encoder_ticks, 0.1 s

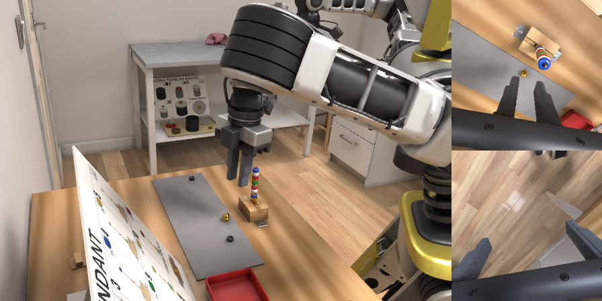R joints 1 107 14 124 112 -93 37, 308 -348 207, 0 0 -100, 0 100 0, 110. L joints 116 26 -117 114 103 -70 138, 379 84 103, 4 4 -100, -84 55 -1, 23. Torso joints 411. Base. Camera 230 778 506, 22 -87 -44, -96 -26 4
2064,3261,2206,3464,3326,994,2468,110,3362,2344,717,3347,3219,1256,3613,23,411,0,0,2048

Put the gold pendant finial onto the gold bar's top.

2063,3262,2206,3464,3326,994,2468,110,3315,2356,683,3323,3191,1296,3679,23,411,0,0,2048
